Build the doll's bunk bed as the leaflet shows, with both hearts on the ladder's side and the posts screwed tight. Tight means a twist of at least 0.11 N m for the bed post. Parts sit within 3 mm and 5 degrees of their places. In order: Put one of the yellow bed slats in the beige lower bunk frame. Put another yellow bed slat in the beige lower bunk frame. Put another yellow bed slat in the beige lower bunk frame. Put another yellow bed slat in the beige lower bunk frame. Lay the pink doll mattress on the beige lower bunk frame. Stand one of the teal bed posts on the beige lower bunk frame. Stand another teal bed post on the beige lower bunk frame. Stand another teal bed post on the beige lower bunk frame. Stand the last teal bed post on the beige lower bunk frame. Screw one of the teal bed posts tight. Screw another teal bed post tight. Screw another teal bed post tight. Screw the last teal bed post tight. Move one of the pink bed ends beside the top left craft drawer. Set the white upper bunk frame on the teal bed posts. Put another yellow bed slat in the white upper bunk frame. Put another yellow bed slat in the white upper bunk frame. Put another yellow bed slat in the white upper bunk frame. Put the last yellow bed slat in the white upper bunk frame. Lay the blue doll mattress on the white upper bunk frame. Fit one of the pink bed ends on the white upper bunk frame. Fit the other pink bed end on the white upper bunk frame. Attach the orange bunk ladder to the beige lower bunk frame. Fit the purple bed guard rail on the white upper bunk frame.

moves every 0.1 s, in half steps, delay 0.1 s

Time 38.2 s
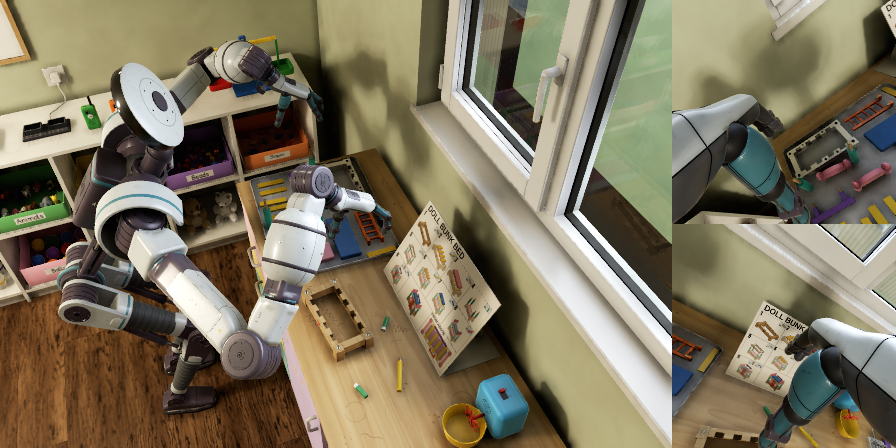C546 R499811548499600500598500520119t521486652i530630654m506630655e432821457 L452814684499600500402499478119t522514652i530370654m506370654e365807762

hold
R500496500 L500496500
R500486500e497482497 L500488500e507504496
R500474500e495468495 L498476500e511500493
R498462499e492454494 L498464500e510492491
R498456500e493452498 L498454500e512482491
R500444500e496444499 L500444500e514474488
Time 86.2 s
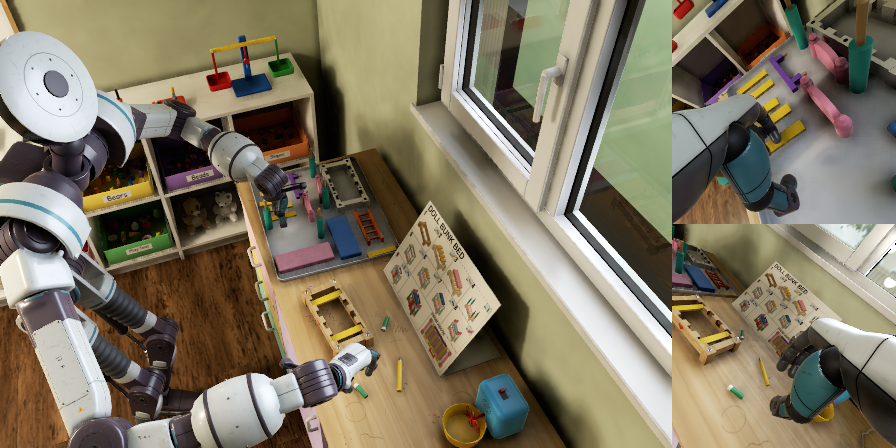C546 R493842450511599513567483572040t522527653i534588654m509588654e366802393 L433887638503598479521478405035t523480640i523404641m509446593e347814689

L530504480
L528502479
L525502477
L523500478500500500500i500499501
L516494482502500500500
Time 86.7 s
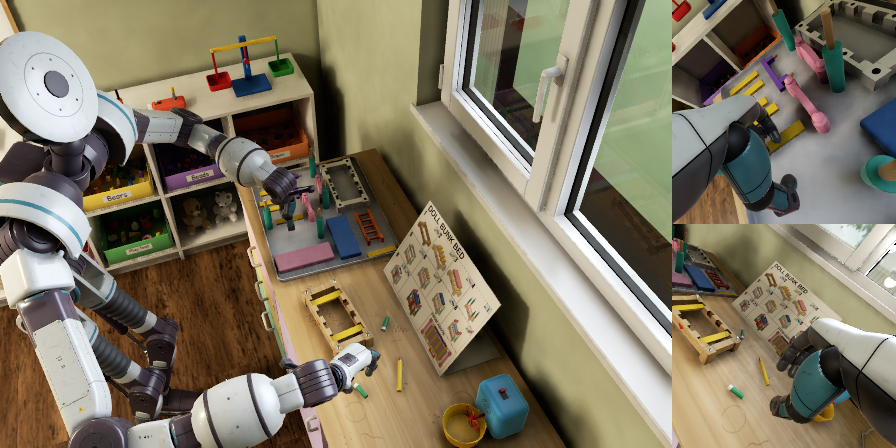C546 R494842450511599513567483572040t522527653i534588654m509588654e366802393 L440887633503598479521479405035t523480640i523404641m509446593e353819684

L509488487506498501500
L502484500513498503500e525496494
L498484509520496505500i500501500e540476503
L497490515524496505500e557446515
L497498515524496505500e571428520
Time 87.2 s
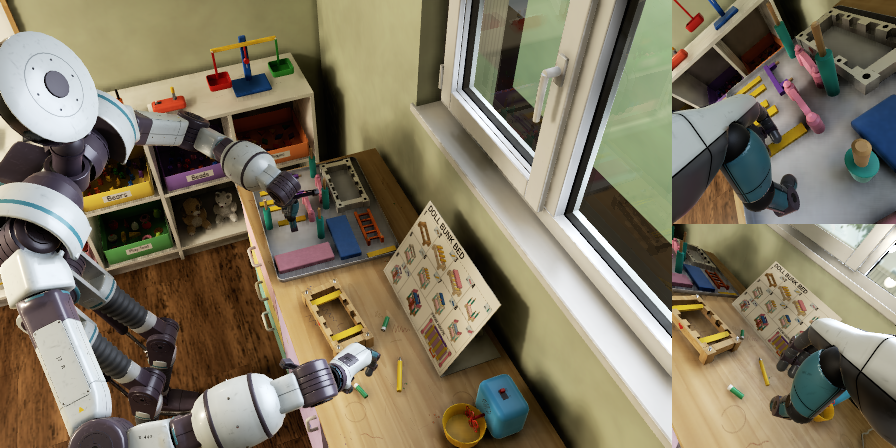C546 R494842450511599513567483572040t522527653i534588654m509588654e366802393 L442884632502599487523487403035t523480640i523403642m509446593e359819681

L496502519524496506500e577420518
L495504520523496509500e577424510
L496502519522496507500e577426502
L496504517520496507500e571432495
L497504515518498506500e557448490
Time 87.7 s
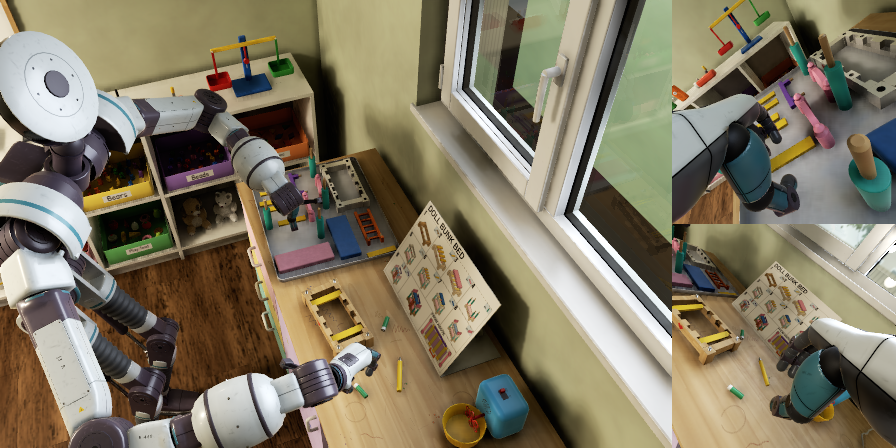C546 R494842450511599513567483572040t522527653i534588654m509588654e366802393 L441884637497600508526508404035t523480640i523404642m509446593e377801685

L498502511512498505500e541464490
Le523482494
L500500502502500501500
hold
L500498500500500500500
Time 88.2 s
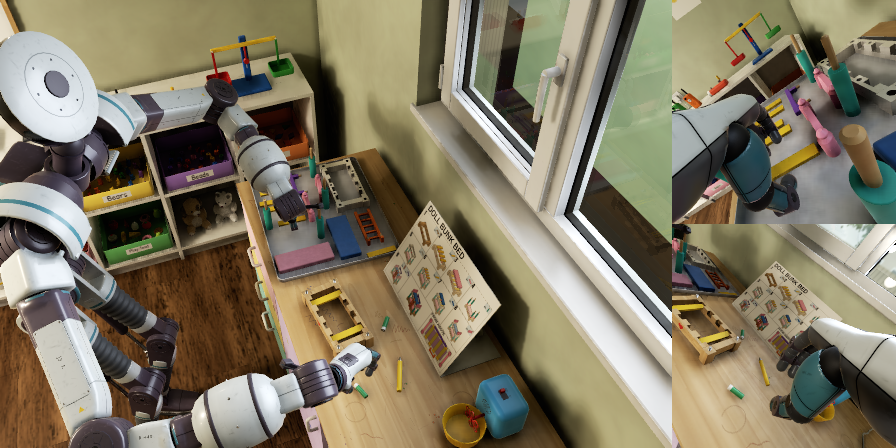C546 R494842450510599513567483572040t522527653i534588654m509588654e366802393 L440885640494598517528518406035t523480640i523404642m509446593e386793683

Lt500500499i500500499
L500502500t501496494i501503494
Lt501493493i502507493
L500502498t501490495i502509495
Lt500490498i501510498
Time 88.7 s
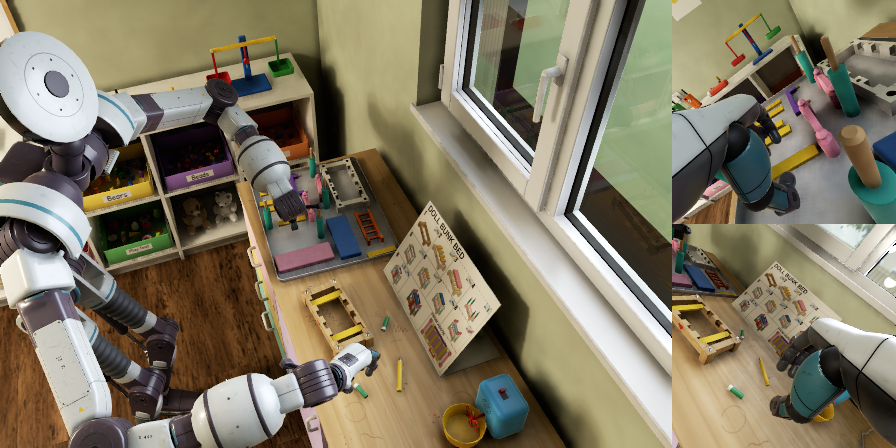C546 R494842450511599513567483572040t522527653i534588654m509588654e366802393 L440885640494598517528518406029t524476635i524407637m509446593e386793683

L500502500i501505500
Li501504500
Lt500505500i500503500
Lt500504500i500505499m500500498
L494508499t500501500i500501500m500500501
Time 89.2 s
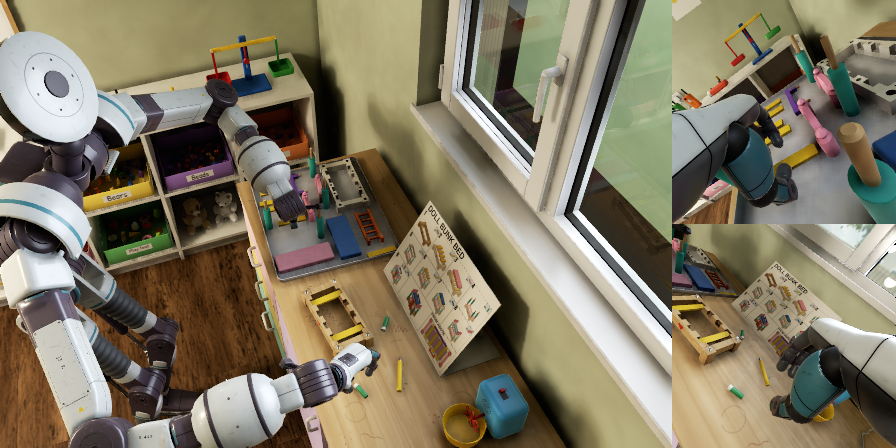C546 R494842450511599513567483572040t522527653i534588654m509588654e366802393 L440885640494598517528518406015t524467633i526417635m509446593e386793683

L482518500500498500500t500496500m500500501
L476528502t500497500
L480530501500498498500t500499499i500502499m500500499
L488526501t500499500i500499500m500499500
L494518499t500499500i500499500
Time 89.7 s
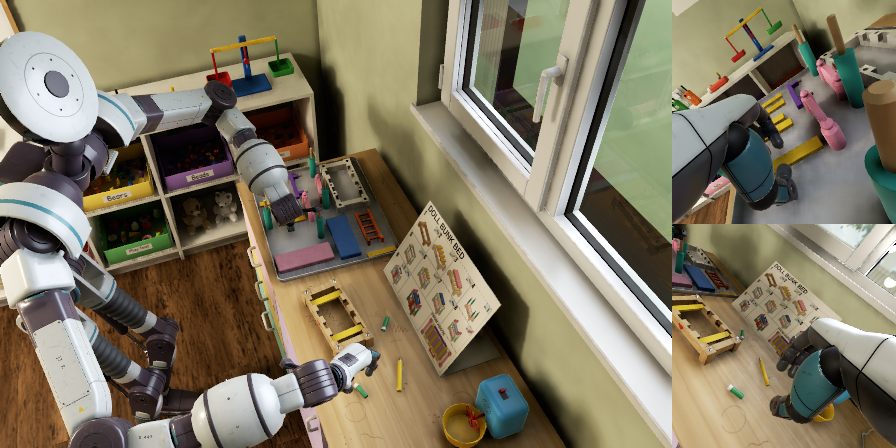C546 R494842450511599513567483572040t522527653i534588654m509588654e366802393 L436890640494598517529518406014t524467633i526418635m509446593e385795683

hold
hold
Lt500500501m500501500
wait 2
Lt500499500i500502500
Lt500496500i500505500
hold
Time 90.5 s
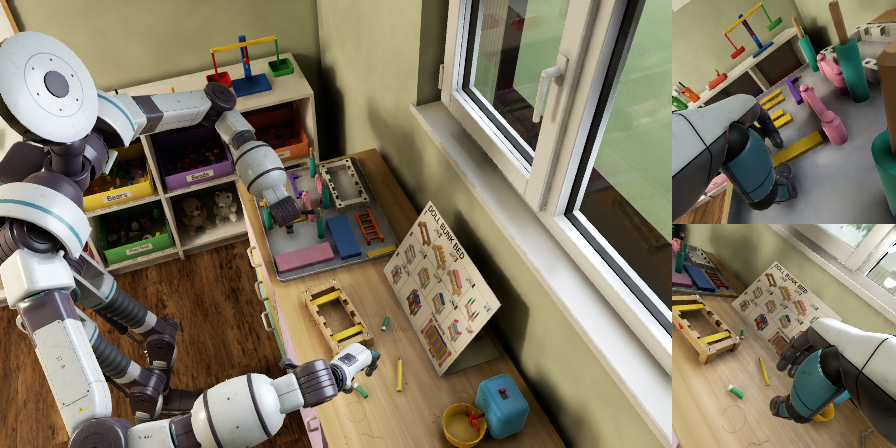C546 R494842450511599513567483572040t522527653i534588654m509588654e366802393 L436892640495598517529517406013t524465633i526418635m509446593e384796683

Li501505500
Li501505500
Lt500499500
Lt500503500i499500500
Lt500500499i500502499m500500499
Lt500497499i500504498m500500496
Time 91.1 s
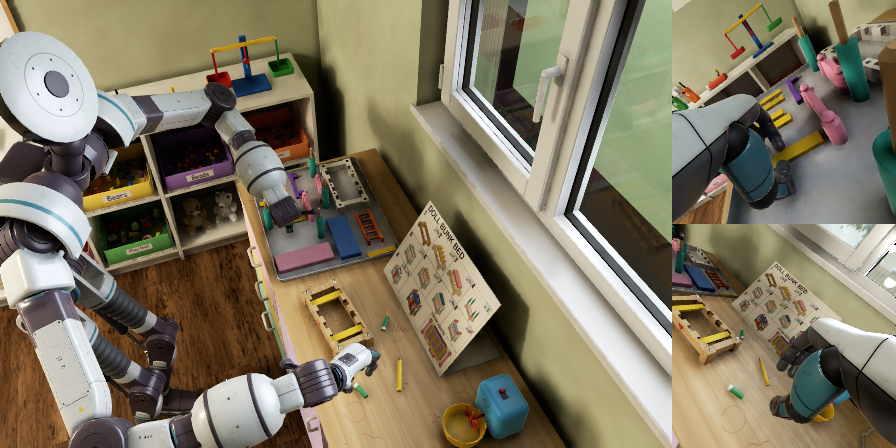C546 R494842450511599513567483572040t522527653i534588654m509588654e366802393 L436892640495598517529518406006t524462633i527424636m509446593e384796683

Lt500494499i501506498
L500496500m500500496
L500476500i501507497m500500496
L502452500t501494498m500500496e501474512
L506430490500506500500t501493497i501507497m500500496e512454514
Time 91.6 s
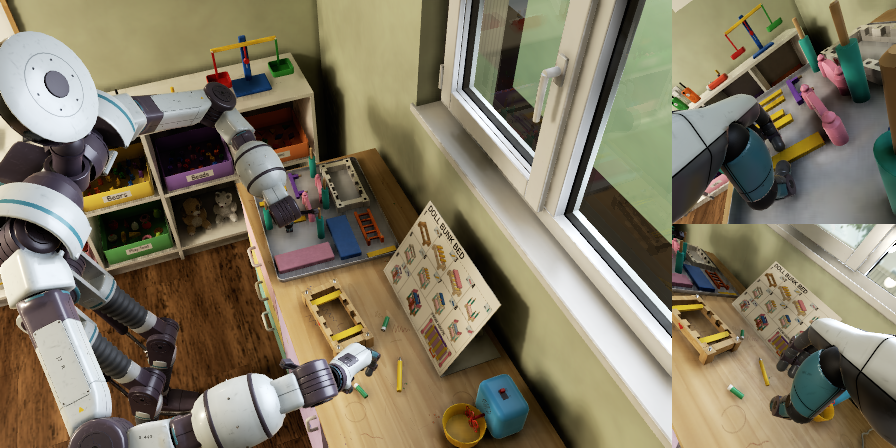C546 R494842450511599513567483572040t522527653i534588654m509588654e366802393 L436891640495598517529518406006t524462633i527425635m509446588e384795683

L510424481500516500500m500500496e527438510
L517426459500530502500e539438501
L523432443500542502500m500500496e543448490
L531442425500554502500e543464481
L534454418500562500500e540476478
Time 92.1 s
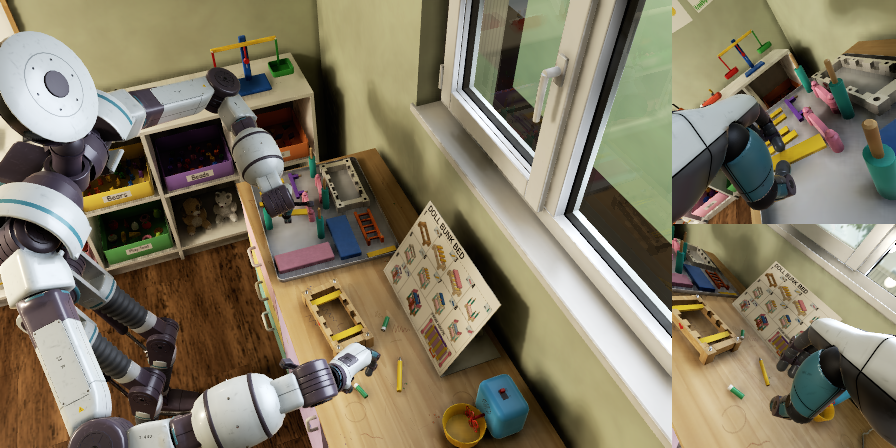C546 R494842450511599513567483572040t522527653i534588654m509588654e366802393 L439873633498598517511517402006t524462633i527426635m509446582e390782684

L535470413500566500500m500499498e538486476
L536482413500566500500e533488475
L536494413500566500500e531488476
L536500413500566498500e529488476
L535504413498566499500e524488482
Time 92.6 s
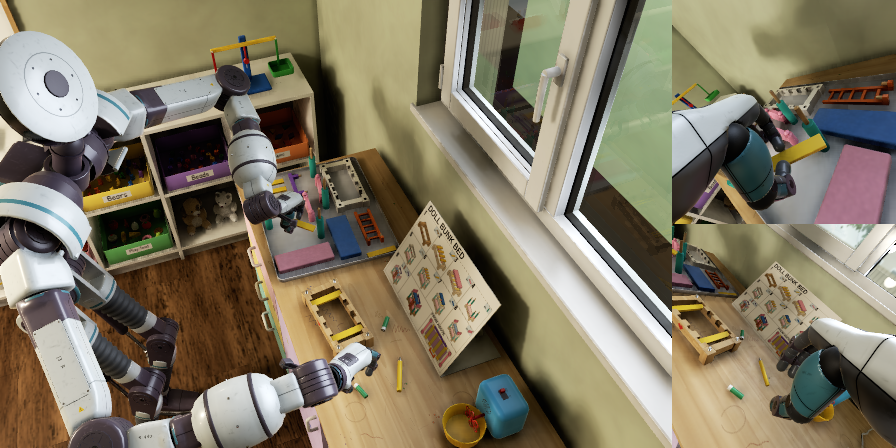C546 R494841450511599513567483572040t522527653i534588654m509588654e366802393 L449866612506598517458518411006t524462633i527426635m509445579e400778678

L536502413498566499500e521484485
L537502415498566499500e518482488
L537502415498566499500e516482490
L537504415498566500500e515482492
L539504414498568500500e513480493
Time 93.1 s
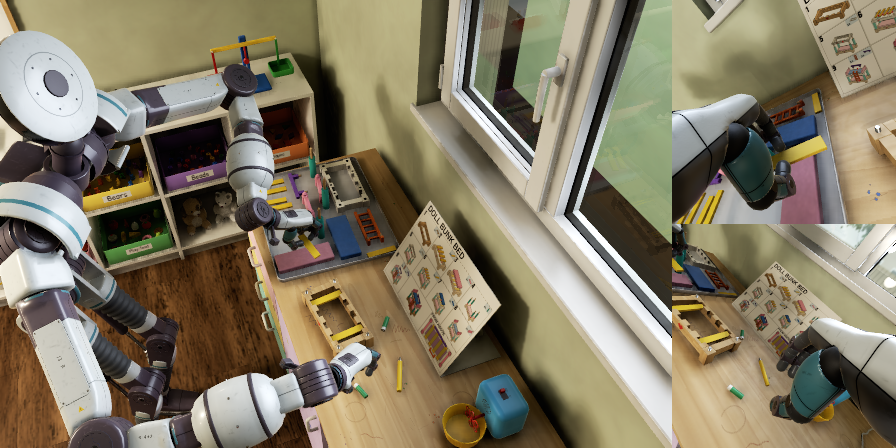C546 R494842450511599513567483572040t522527653i534588654m509588654e366802393 L458867590514598511417517448006t524462633i527426635m509445579e406774673

L539502414496568499500e511478495
L537502417496566499500e511478493
L534502422496560499500e513480493
L533500432496554501500e512480491
L523504449496540501500e511486493
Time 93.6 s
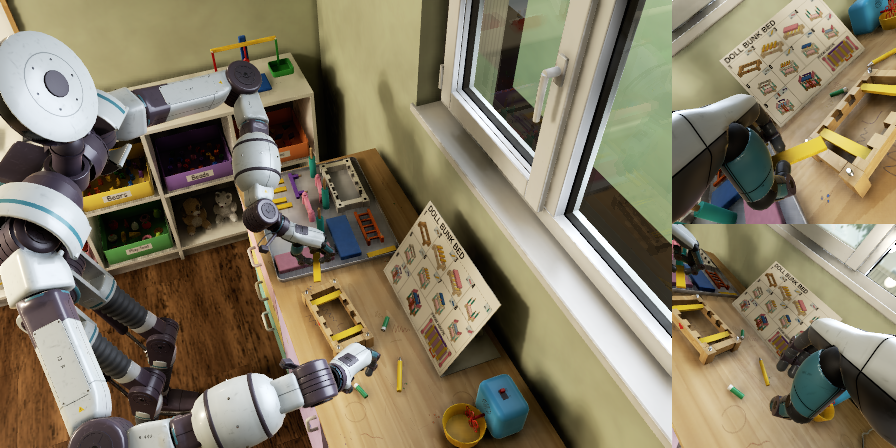C546 R494841450511599513567483572040t522527653i534588654m509588654e366802393 L468867569517599502401517500006t524462633i527426635m509445579e411769670

L517502469496526501500
L509500486496514499500
hold
L500500500498500500500
hold
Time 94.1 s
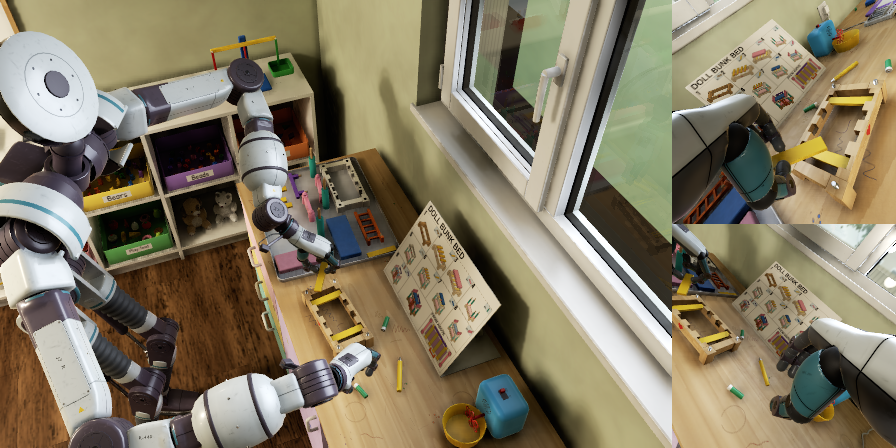C546 R494842450511599513567483572040t522527653i534588654m509588654e366802393 L471868561517599497404517521006t524462633i527426635m509445579e413767669

hold
hold
Le493516504
Le481536513
L498502500e471554517
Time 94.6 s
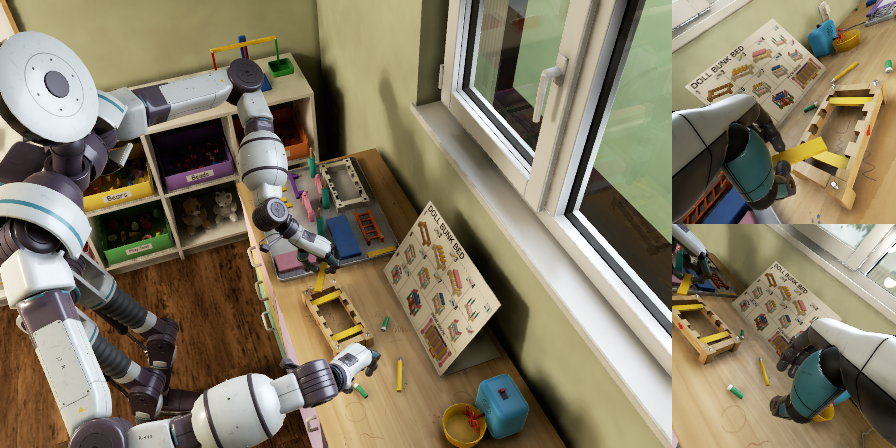C546 R494842449511599513567483572040t522527653i534588654m509588654e366802393 L472867561516599497404516521006t524462633i527426635m509445579e412767669

Le467558516
L500500500e466558514
Le466556512
Le465558510
Le465558508
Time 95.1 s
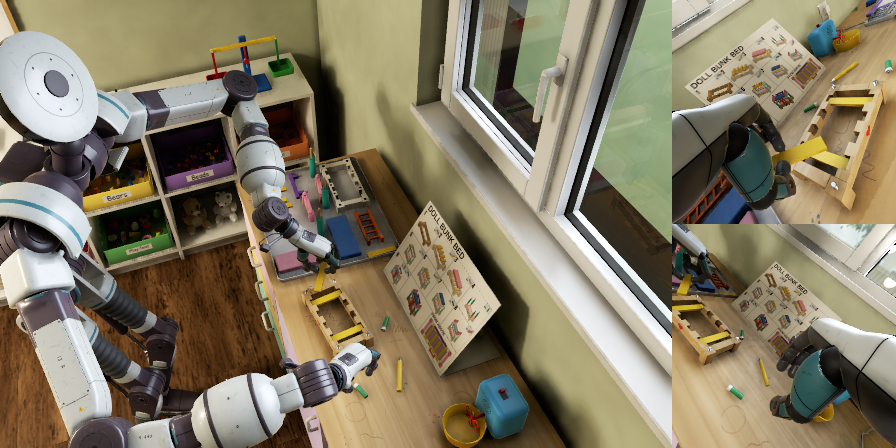C546 R494842450511599513567483572040t522527653i534588654m509588654e366802393 L471868561516599497403516521006t524462633i527426636m509445579e405781672

Le466556506
Le466556504
Le465556500
Le465556498
Le464556496
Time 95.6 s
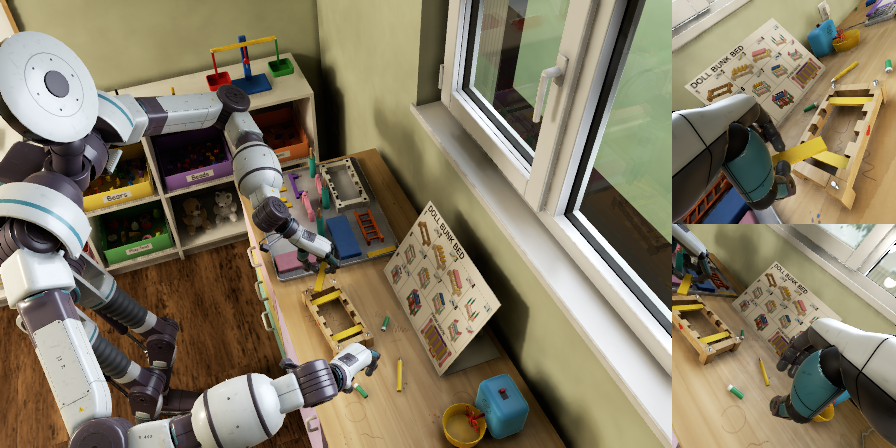C546 R494842450511599513567483572040t522527653i534588654m509588654e366802393 L471868561515599497403516521006t524462633i527426636m509445579e397794674

Le464556494
Le463556492
Le463556491
L500500500500498498500e462558487
Le461558485
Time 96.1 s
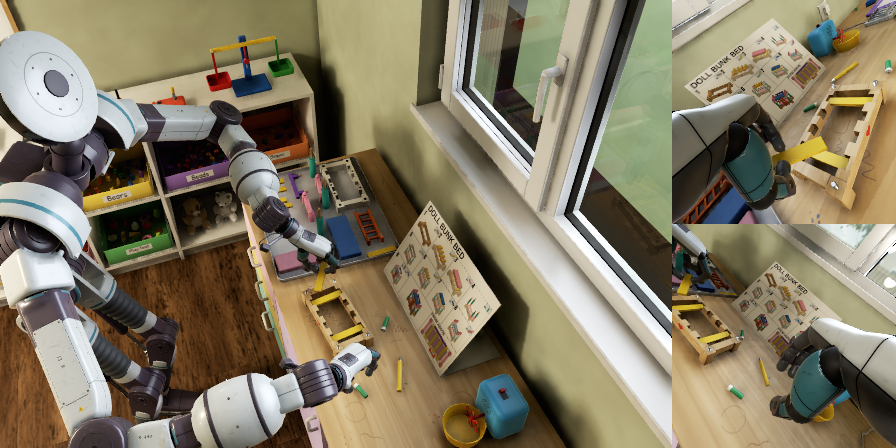C546 R494842450511599513567483572040t522527653i534588654m509588654e366802393 L471868561515599497404516521006t524462633i527426636m509445579e388808672

L502500500e460558481
L500502502e460560479
Le459560475
Le458560471
Le457560467
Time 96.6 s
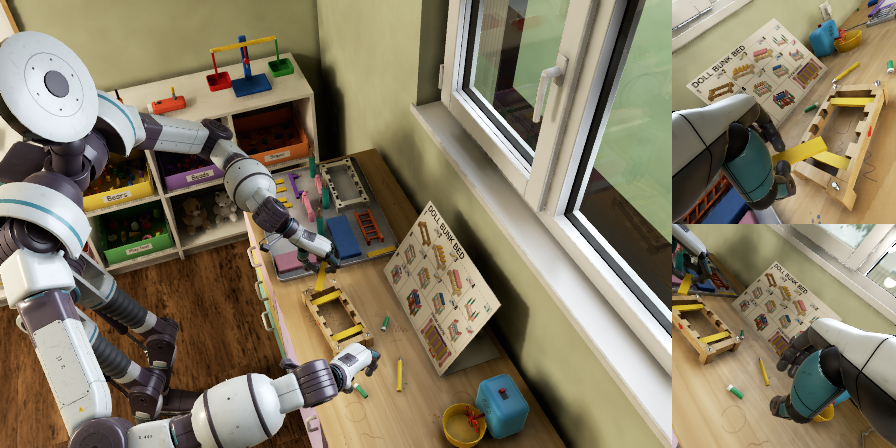C546 R494842450511599513567483572040t522527653i534588654m509588654e366802393 L471868561516599497403516521006t524462633i527426636m509445579e378822668

L500500500e456560463
Le455560459
Le456558453
L500502502t502492497i501506498m500499500e455558449
Le454558445
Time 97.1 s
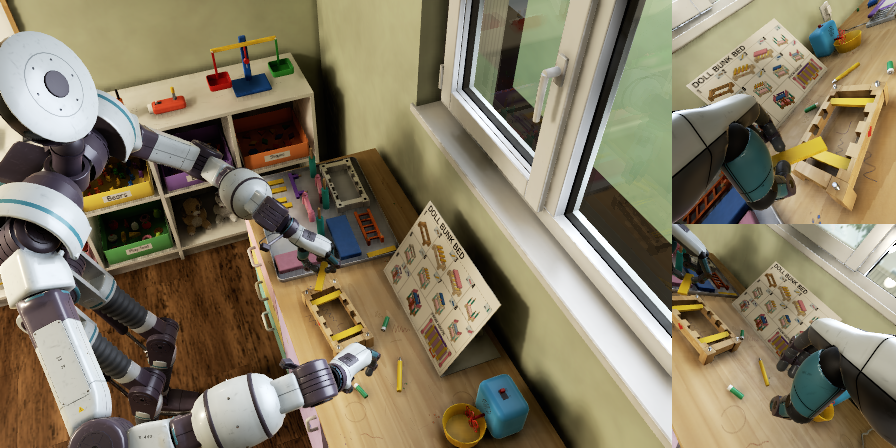C546 R494842450511599513567483572040t522527653i534588654m509588654e366802393 L471868561516599497404516521006t524462633i527426636m509445579e367837658

Le455556441
Le456554437
L500500500e456552430
Le457550426
Le462544427
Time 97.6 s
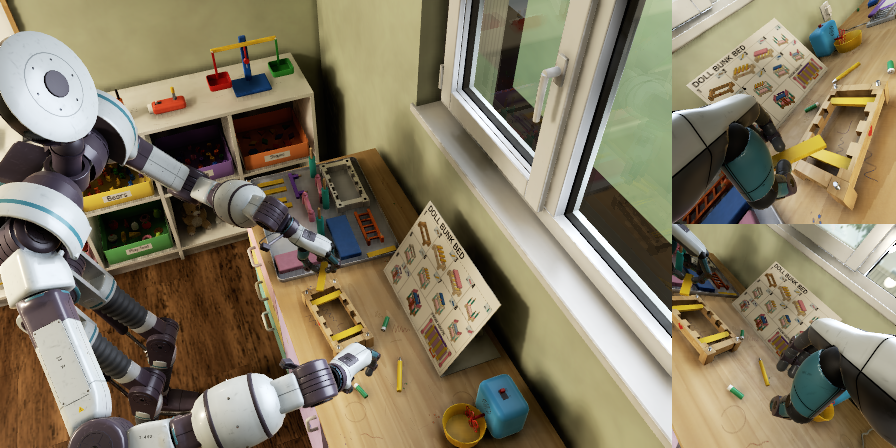C546 R494842450511599513567483572040t522527653i534588654m509588654e366802393 L471868561516599497404516521006t525461633i526425637m509444579e356850644

L500500500e475528448
hold
hold
hold
L508500482500514500500
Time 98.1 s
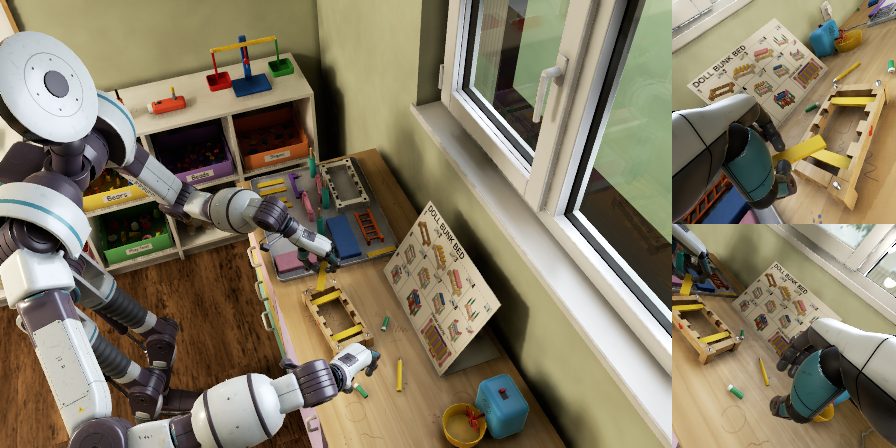C546 R494842450511599513567483572040t522527653i534588654m509588654e366802393 L471868561516599497404517521006t525461633i526425637m509444579e351856633

L519500460500530500500
L529502443500544500500
L535508434500552500500
L538514429498558500500
L540518427498560500500
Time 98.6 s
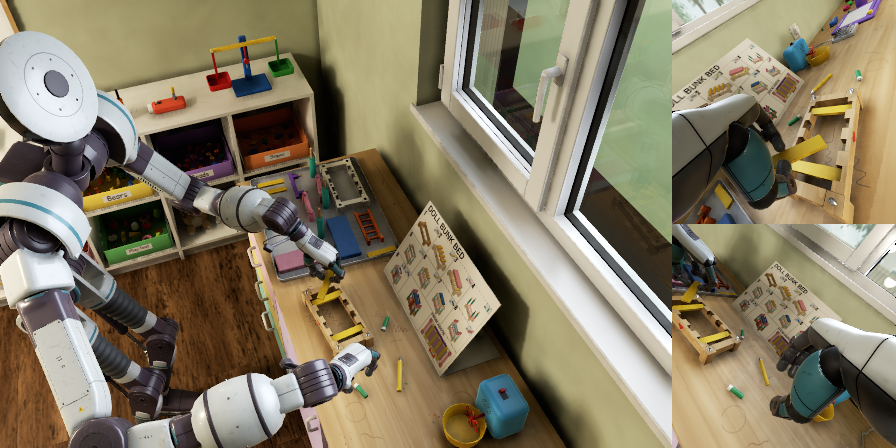C546 R494842450511599513567483572040t522527653i534588654m509588654e366802393 L476869551515599494412516545006t525461633i526425637m509444579e362852636

L538524427499560502500
L538530429499558502500
L534532436497550503500t499493497
L526530446496542501500
L516522463496528501500
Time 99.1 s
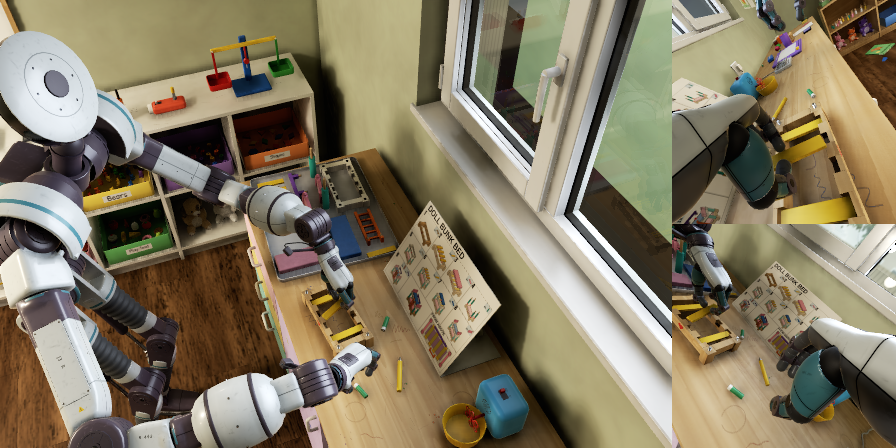C546 R494842450511599513567483572040t522527653i534588654m509588654e366802393 L485875534509599489443514581006t525461633i526425637m509444579e383842634

L509514479498518500500
L504508491498508500500
hold
hold
hold
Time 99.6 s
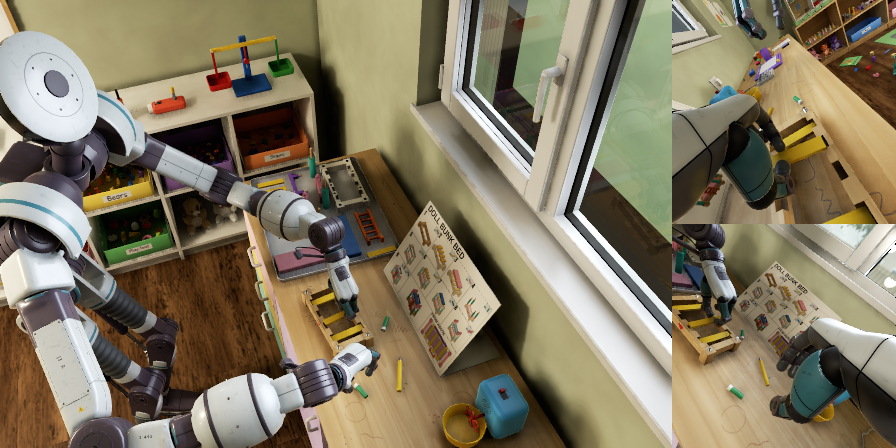C546 R494842450511599513567483572040t522527653i534588654m509588654e366802393 L488879529507599486456515588006t523461633i526425637m509444579e389840630

L501500498500496510500
L501502496502494518500
L502506493503494520500
L499512494504496517500
L500516498500496510500
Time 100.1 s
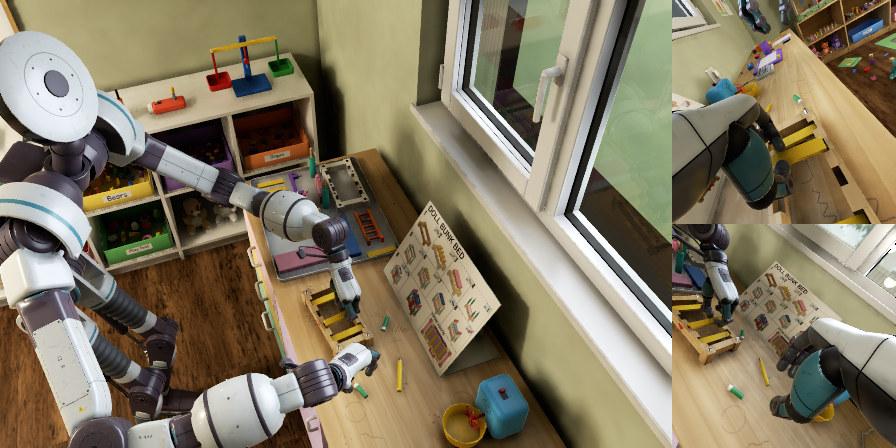C546 R494842450511599513567483572040t522527653i534588654m509588654e366802393 L488879528498599487452511587006t523461633i526425637m509444579e391839628

L500516500499498502500
L499520502496500499500
L500516500
L500514500497500497500
L500510500
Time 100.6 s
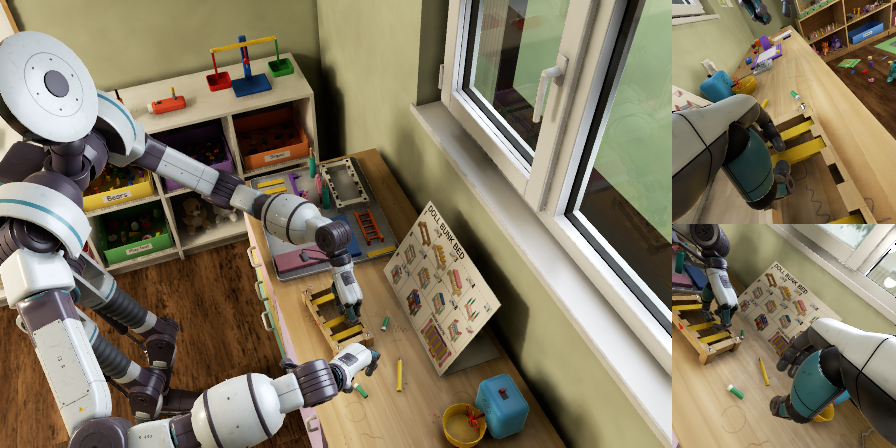C546 R494842450511599513567483572040t522527653i534588654m509588654e366802393 L487883528494599486450510586006t523461633i526425637m509444579e391840626

hold
hold
hold
Lt502493497i501507496
hold
Lt501497498i501504498
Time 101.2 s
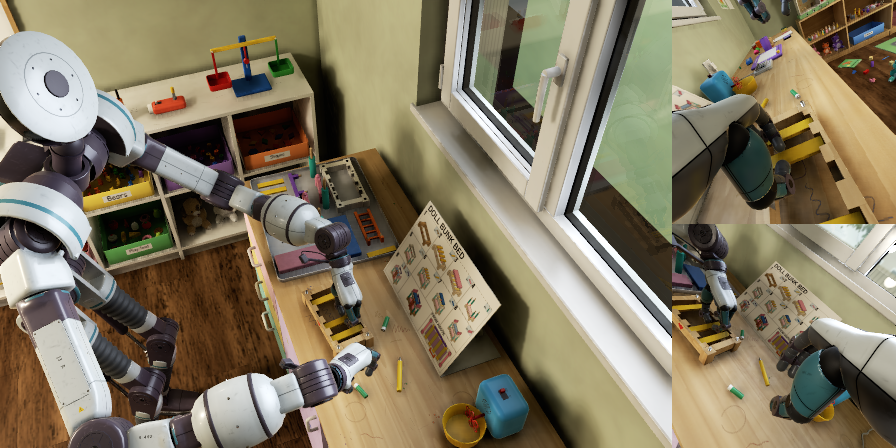C546 R494842450511599513567483572040t522527653i534588654m509588654e366802393 L487885528495599485451511586006t523461633i526425637m509444579e390840627

Lt499500500i500500501
Li500499500
Lt500501500
Lt500502500i500498500
Lt501504500i500495499m500501505
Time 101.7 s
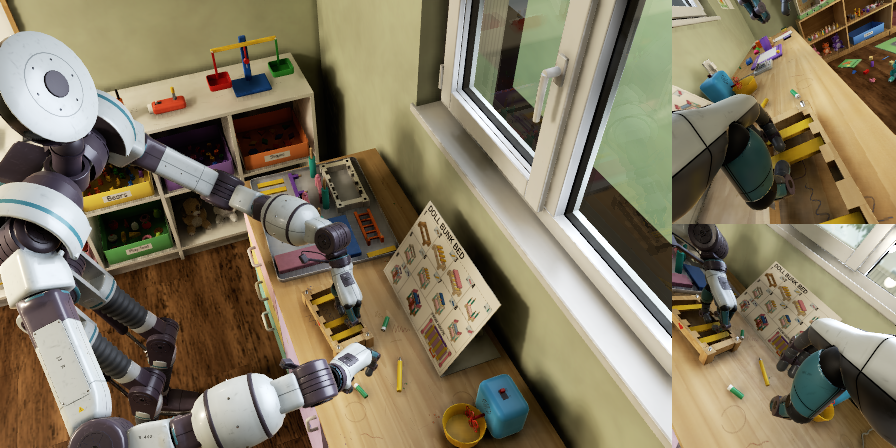C546 R494842450511599513567483572040t522527653i534588654m509588654e366802393 L487885528495599485451511586007t523461633i526424637m509444579e390840627

Li499495499m500502509
Lt501502500m500502509
Lt501500500m500500508
Lt500499500m500500506
L499492502
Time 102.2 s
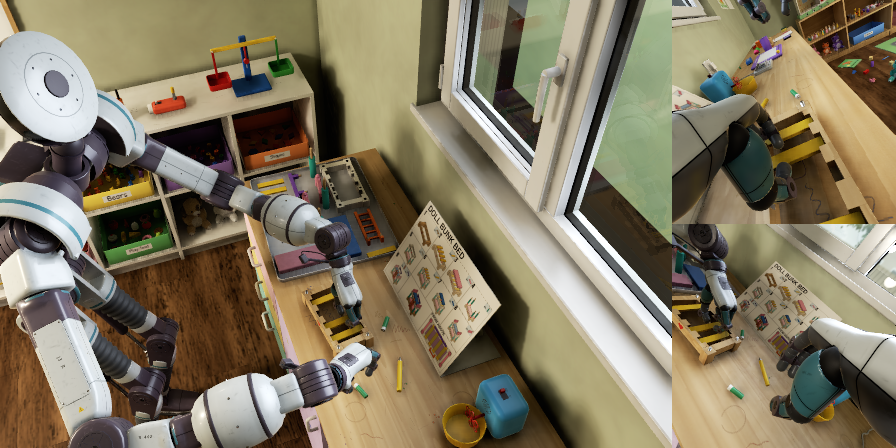C546 R494842450511599513567483572040t522527653i534588654m509588654e366802393 L487885528495599485451511586012t524465633i526419636m509446589e390840627

L498478507
L491468523500502502500
L482466544502504501500
L472472571504504501500
L464478591507506502500
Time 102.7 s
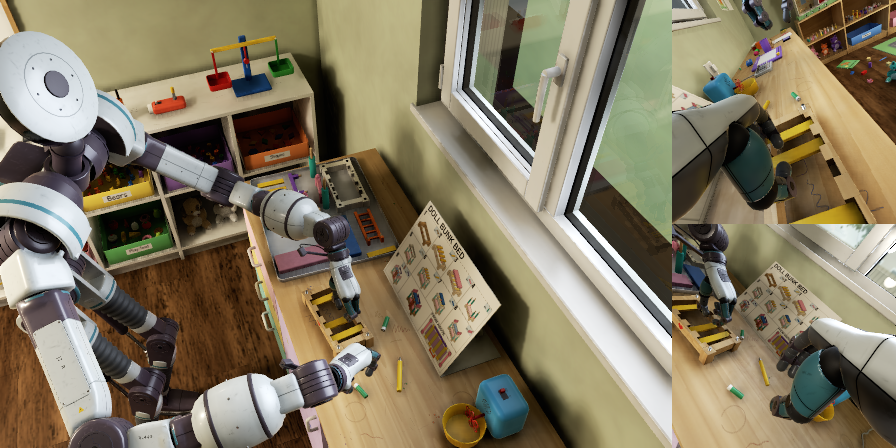C546 R494842449511599513567483572040t522527653i534588654m509588654e366802393 L486879532495599486452510587011t524464633i526419636m509446592e390839631

L460484605509506502500
L457486609509508502500
L453490610507508502500
L455488610507508504500
L453492610509506504500
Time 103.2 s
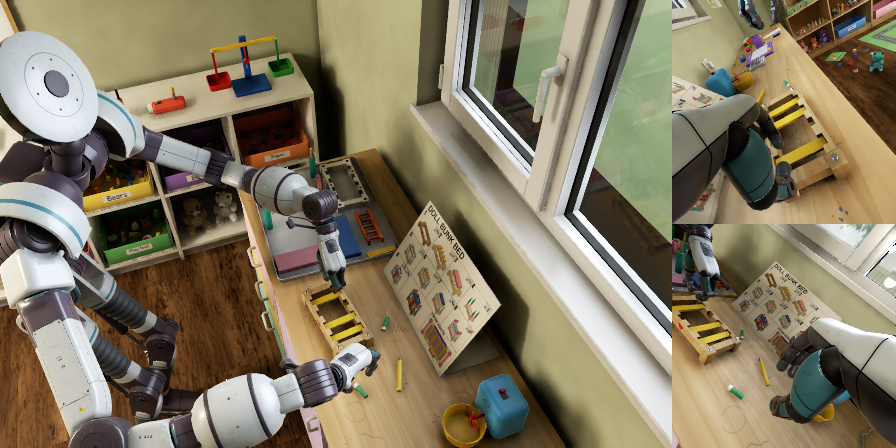C546 R494842450511599513567483572040t522527653i534588654m509588654e366802393 L475875557494600492456505590011t524464633i526419636m509446592e380834652

L455492610509506502500
L453494610509508502500
L453496610507508502500
L453498610507508502500
L451502611509506502500
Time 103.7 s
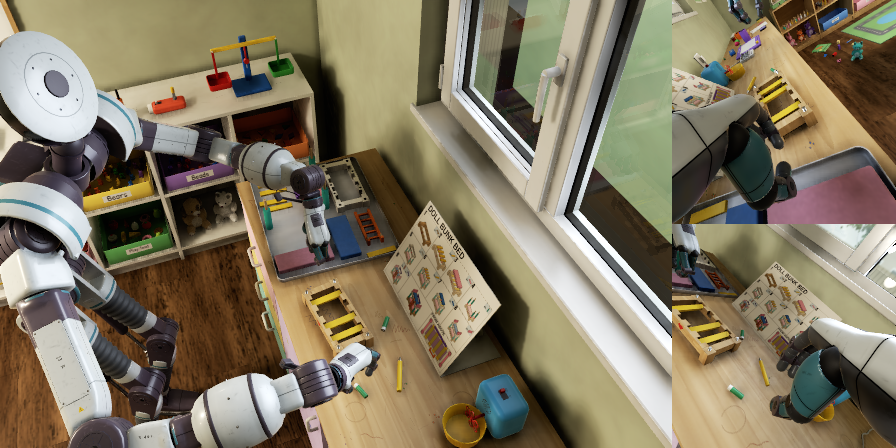C546 R494842450511599513567483572040t522527653i534588654m509588654e366802393 L463872584493600500462498592011t524464633i526419636m509446592e368825672

L453500610509506502500
L452502608509508502500
L452506608509508502500
L450508609509506502500
L451510611509506502500
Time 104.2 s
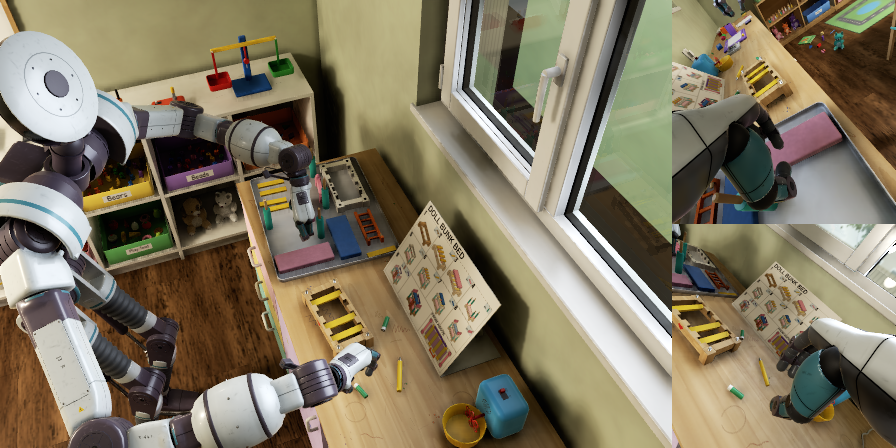C546 R494842450511599513567483572040t522527653i534588654m509588654e366802393 L451873611493600507468491594011t524464633i526419636m509446592e353811689

L450510609509508502500
L452514608509508502500
L452514608509506502500
L452516608508506500500
L450516609508506500500
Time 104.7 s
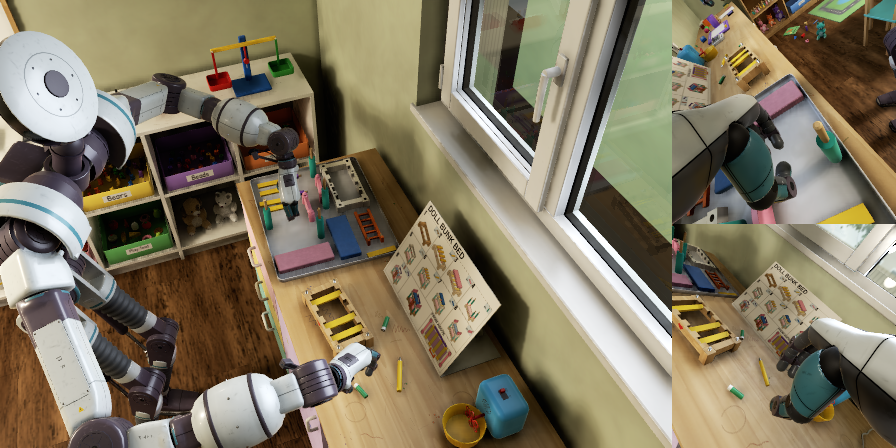C546 R494842450511599513567483572040t522527653i534588654m509588654e366802393 L439875639493599514473484595011t524464633i526419636m509446592e340792702

L453516604508506500500
L458514597506506501500
L466512578506506501500
L475508558
L485506532504502501500
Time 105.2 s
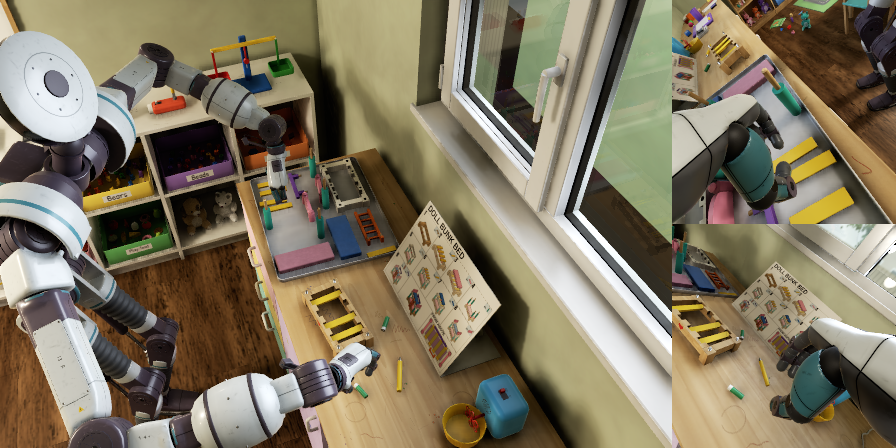C546 R494842450511599513567483572040t522527653i534588654m509588654e366802393 L428879663495598520478479595011t524464633i526419636m509446592e334770709

hold
L499502502
hold
hold
Lt500502500i500498499
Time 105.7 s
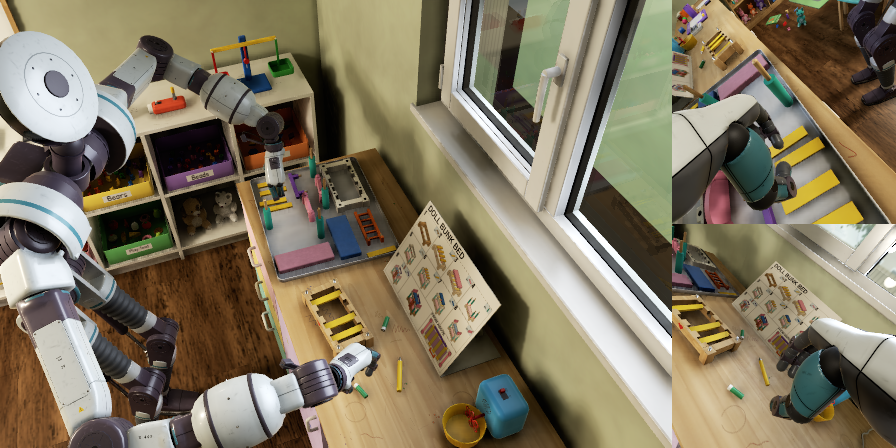C546 R494842450511599513567483572040t522527653i534588654m509588654e366802393 L426879668495597522479477595011t524464633i526419636m509446592e334766710

Lt500506500i499495499
L500502500t500509502i499492500
Lt500511502i499490501
Lt497511507i498489507
L500500500t497507505
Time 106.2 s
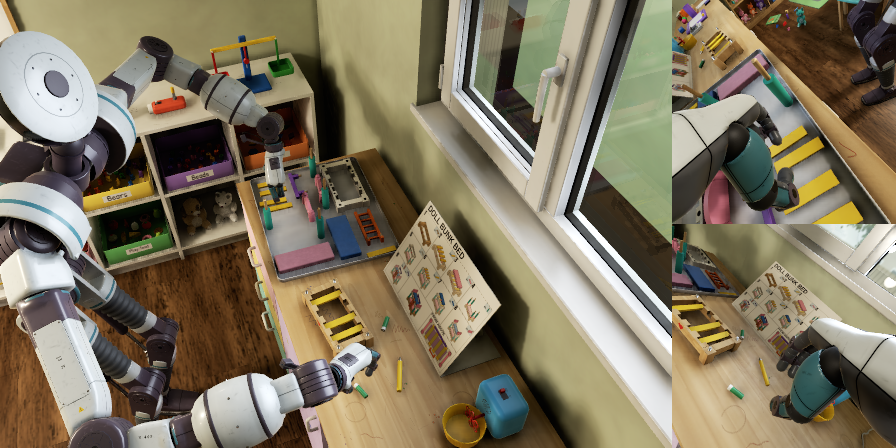C546 R494842450511599513567483572040t522527653i534588654m509588654e366802393 L426880668495597522479477595026t524474635i525409636m509446592e334767710

hold
L500502500t499502501
Lt500501501
L500502500500502500500
L504502499500508500500t502500500
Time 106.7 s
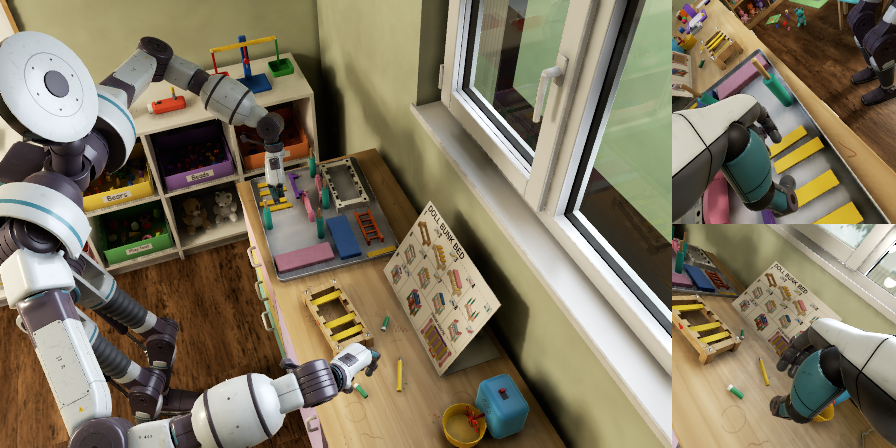C546 R494842450511599513567483572040t522527653i534588654m509588654e366802393 L426880668495597522479477595035t521480640i523403642m509446592e334767710

L506506499500516500500
L510512500500524500500
L512518499500528500500
L512520497500526502500
L510520498502522501500
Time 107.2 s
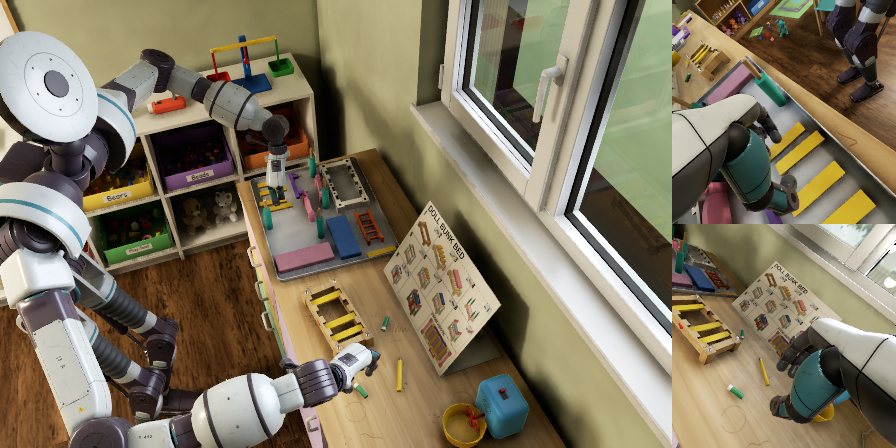C546 R494842450511599513567483572040t522527653i534588654m509588654e366802393 L428883668499598522496478597035t523480640i523403642m509446592e334777708

L508516500502514500500
L504516499502510500500
L502510500
L501506498
L505504495
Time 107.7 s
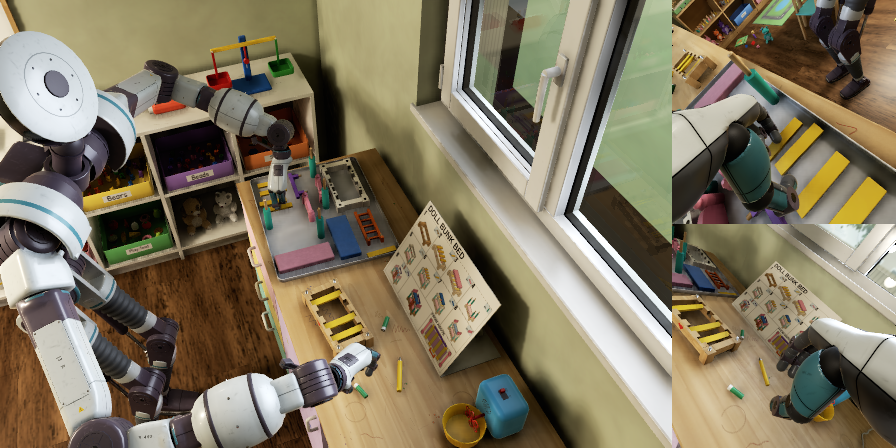C546 R494842450511599513567483572040t522527653i534588654m509588654e366802393 L429886667501597523506477597035t523480640i523404642m509446592e336785705

L512504489
L520502483i499499500
L525502477
L527502475i499498500
L527502475
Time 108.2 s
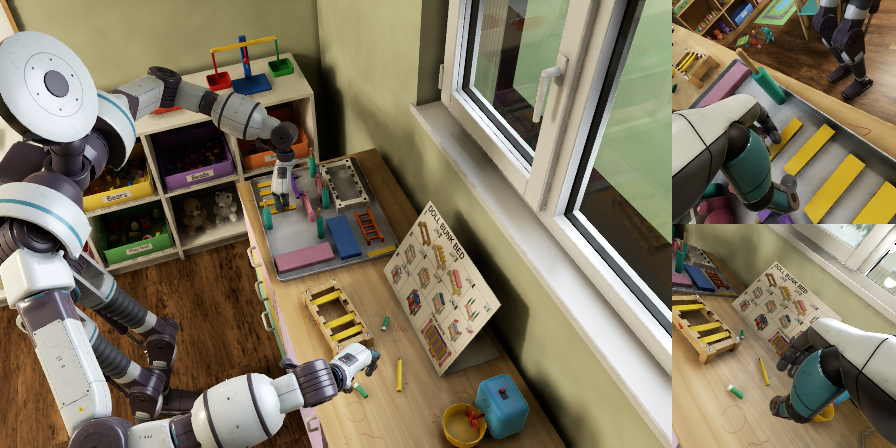C546 R494842450511599513567483572040t522527653i534588654m509588654e366802393 L433886664501597523506477597034t523480640i523405641m509446592e338790703

L527502475
L525500477i499498501
L523496478
L518490481498498500500
L512486483492492500500
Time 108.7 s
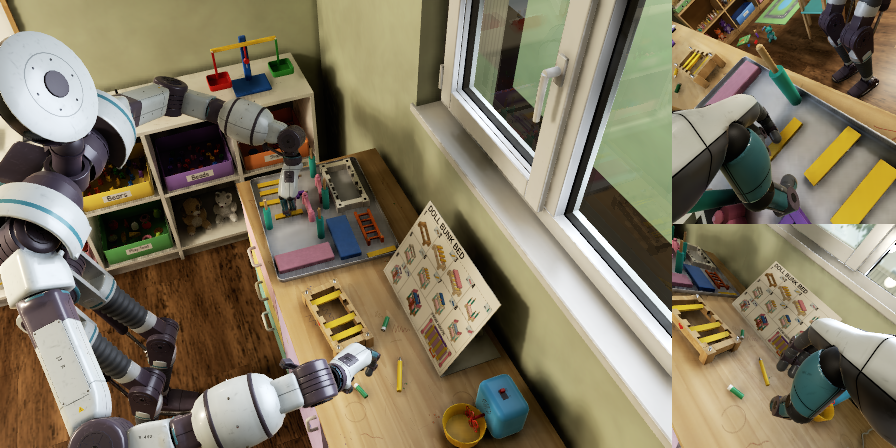C546 R494842450511599513567483572040t522527653i534588654m509588654e366802393 L439886658500597523506477597035t523480640i523403642m509446592e342797700

L506484484483484498500i500501500
L500488482470476497500
L495496479462470497500
L493502479460468495500
L493506481464468494500
